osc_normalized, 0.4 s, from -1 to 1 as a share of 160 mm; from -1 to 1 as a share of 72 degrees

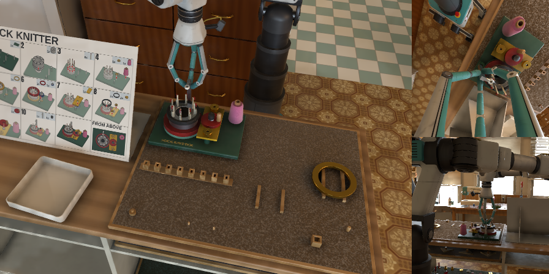R 404 -209 921, 0 0 -100, 100 2 0, 3, tips 0 -5 198, 9 4 200, -9 4 199. Base. Camera 1214 7 1583, -68 -13 -72, -23 97 4

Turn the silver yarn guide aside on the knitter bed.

[0.010, 0.010, 0.022, -0.017, -0.014, -0.450, 1.00, 0.000, 0.000, 0.000, 0.000, 0.000, 0.000, 0.001, 0.009, 0.000, 0.000, 0.000, 0.000]
